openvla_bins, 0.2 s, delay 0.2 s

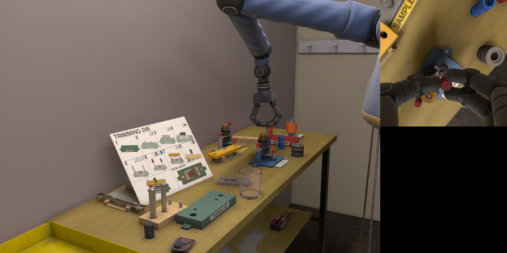R 362 -1 1876, 12 96 23, 99 -11 -4, 4, tips 0 -15 158, 15 12 160, -15 11 159. Base. Camera 573, -3 -98 -22

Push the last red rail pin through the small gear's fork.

129 133 130 128 128 128 0 128 128 128 128 128 128 128 128 128 128 128 128
